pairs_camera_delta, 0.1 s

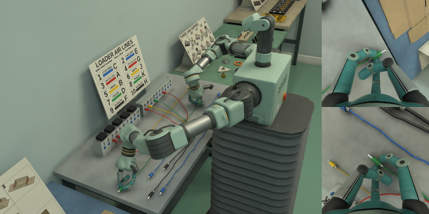R 225 -31 2145, 26 56 79, -44 80 -42, 29, tips 0 28 103, 17 9 146, -17 9 146. L -164 348 1591, -16 97 19, -48 9 -87, 18, tips 0 -27 99, 8 0 142, -15 -5 145. Base. Camera 1160, -5 -84 -54

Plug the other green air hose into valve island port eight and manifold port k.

R: position x=+0 y=+0 z=+0 grip=-11 index index_x=-10 index_y=-5 index_z=-3 middle middle_x=+10 middle_y=-5 middle_z=-3 | L: position x=+0 y=+0 z=+0 grip=-15 thumb thumb_x=+0 thumb_y=+0 thumb_z=+0 index index_x=-13 index_y=+1 index_z=-7 middle middle_x=+12 middle_y=+2 middle_z=-5 | base forward=+0 left=+0 turn_left=+0.0
